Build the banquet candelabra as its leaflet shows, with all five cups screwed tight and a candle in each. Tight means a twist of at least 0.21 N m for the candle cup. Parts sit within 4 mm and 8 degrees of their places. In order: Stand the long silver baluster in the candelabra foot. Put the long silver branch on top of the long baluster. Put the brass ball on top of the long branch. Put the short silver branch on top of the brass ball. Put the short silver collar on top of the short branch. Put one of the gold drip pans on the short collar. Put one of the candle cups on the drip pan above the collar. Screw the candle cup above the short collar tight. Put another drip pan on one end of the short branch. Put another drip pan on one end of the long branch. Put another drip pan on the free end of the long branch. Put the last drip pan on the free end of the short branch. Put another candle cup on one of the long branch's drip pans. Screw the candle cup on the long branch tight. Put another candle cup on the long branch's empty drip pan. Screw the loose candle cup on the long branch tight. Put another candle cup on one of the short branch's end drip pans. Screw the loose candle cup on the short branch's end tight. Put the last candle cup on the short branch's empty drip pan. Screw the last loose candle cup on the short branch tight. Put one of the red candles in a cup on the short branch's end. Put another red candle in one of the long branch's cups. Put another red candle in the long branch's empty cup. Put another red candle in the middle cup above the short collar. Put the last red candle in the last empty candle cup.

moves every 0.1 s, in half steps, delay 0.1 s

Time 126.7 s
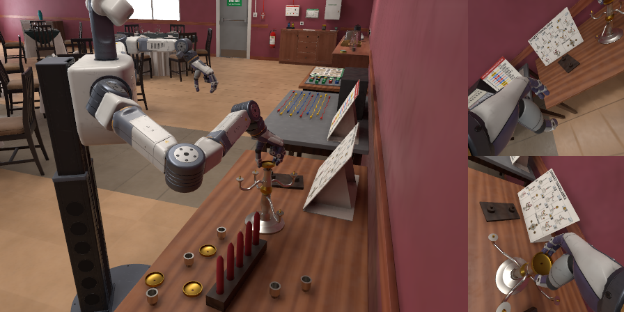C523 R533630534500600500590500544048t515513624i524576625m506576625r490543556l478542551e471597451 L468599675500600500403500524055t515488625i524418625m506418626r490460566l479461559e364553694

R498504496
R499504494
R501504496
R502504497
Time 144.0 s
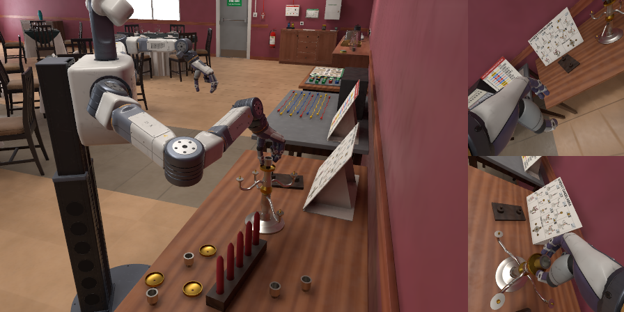C523 R532627533500600499572501569036t515522625i524572626m506572625r490540566l479539560e471589448 L468599675500600500403500524055t515488625i524418625m506418626r490460566l479461559e364553694

R500500500503404499500
R500502500502400501500
R501500503502394501500
R501500503500388500500
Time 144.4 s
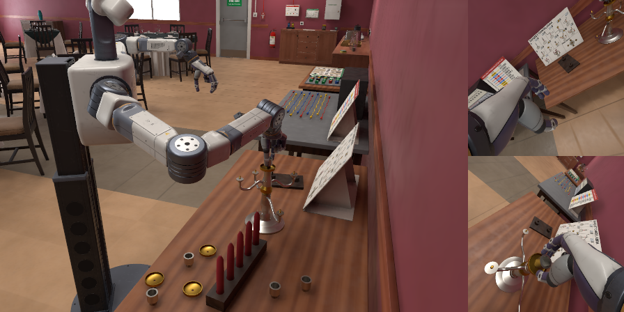C523 R532627533500600500510500600036t515522625i524572626m506572625r490540566l479539560e477591455 L468599675500600500403500524055t515488625i524418625m506418626r490460566l479461559e364553694

R499502502500386500500e558490586
R499500502500398500500t500506500i500494500m500495500
R500498500499418502500e541478573
Ri500494500m500495500
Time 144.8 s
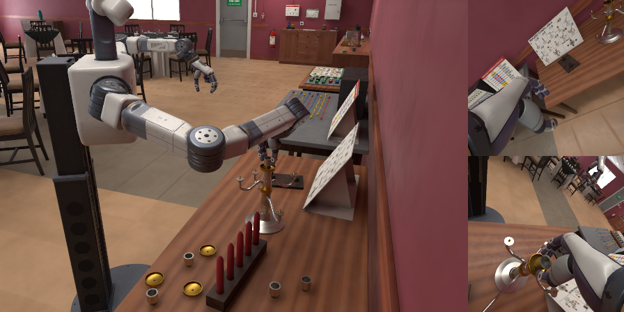C523 R532627533500600501439499579030t515524625i524569626m506570625r490540566l479539560e486588471 L468599675500600500403500524055t515488625i524418625m506418626r490460566l479461559e364553694

R500500500497510501500t500503499i500498499m500499499
R498502499498556499500t501512497i499494498m500496498r500500498l500500498
R499500497498590499500t502518494i499492497m500494497r500500497l501500497e457508421
R499500497500610500500t504521493i498490497m500492497
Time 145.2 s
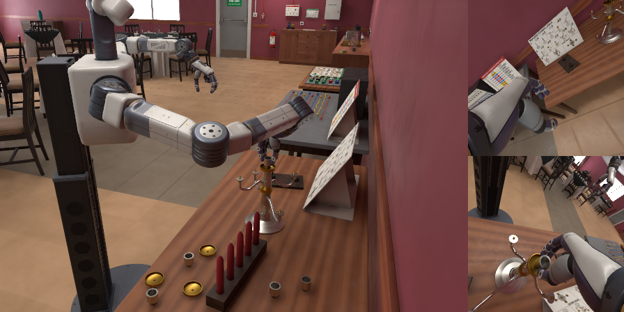C523 R533627533500600500451500587024t514527624i524566625m506566624r490540565l478539559e483589464 L468599675500600500403500524055t515488625i524418625m506418626r490460566l479461559e364552694

R498500499500616500500t505524492i498487496m499491497r500500497l501501497
R497498501501612498500t505524492i498486496m499490496r500500497
R499498502501602498500t505525491i498484495m499488496l500500498
R499498502501596498500t505524492i498485496m500489497r500500497l500500498
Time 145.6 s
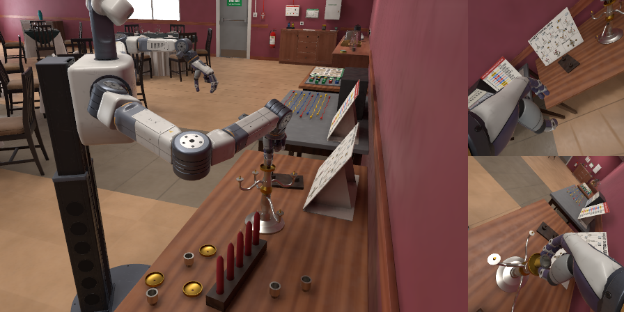C523 R533627533500600499528501596022t514529624i524566625m506565624r490540561l479540555e473588449 L468599675500600500403500524055t515488625i524418625m506418626r490460566l479461559e364552694

R499500502501594498500t505522493i498487496m500491497l500500498
R499500502501596498500t505520494i498489497m500493497r500501497l500501498
R499500502500600500500t504516496i498491498m500495498l500501498
R499500502500606500500t504512497i498493498m500496498r500501498
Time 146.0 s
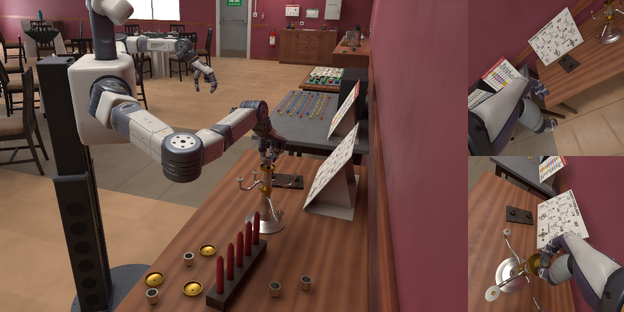C523 R532627533499600500582501557022t514528624i525565625m506565624r490541558l479540553e472588448 L468599675500600500403500524055t515488625i524418625m506418626r490460566l479461559e364552694

R501500503500612500500t504509498i498494499m500497499l500501499
R501500503498616499500t503508498i499495498m500498499r499501499l500501499
R501500503498604499500t503508498i499494498
R501500503497582498500t503509498r499501499e538512569
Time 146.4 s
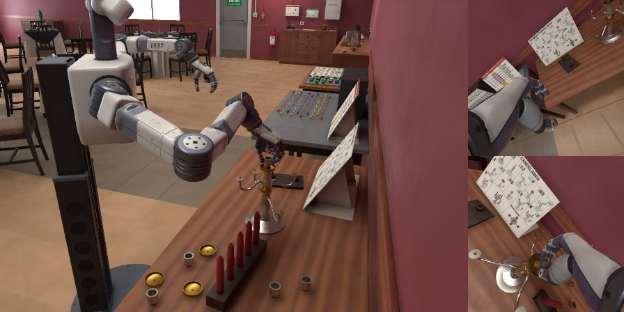C523 R532627533499600501598501482023t515528624i524566625m506565624r490541557l478542551e480593462 L468599675500600500403500524055t515488625i524418625m506418626r490460566l479461559e364552694

Rt502505499i499497500m500499500
R502500501498490499500t501500500i500500501m500499500r501500500
R502500501500444500500t501498500i500502500m500502500
R500500500500410500500t501496500i500504500m500504500
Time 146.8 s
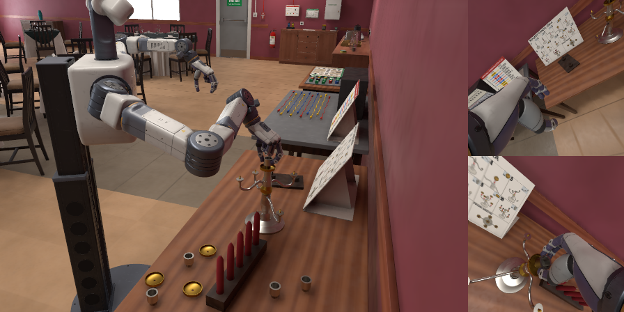C523 R532627533500600500594500467025t514526624i524567626m506566625r490542556l478542551e480593462 L468599675500600500403500524055t515488625i524418625m506418626r490460566l479461559e364552694

R501500498500394500500t500495500i500506500m500506500r500499502l500499502
R501500498500390500500i500504500m500505501r500497503l501497503e454478431
R500500500501394498500t500498500m500502501r499499506l500498505e467468449
R500498500503398499500l500499503
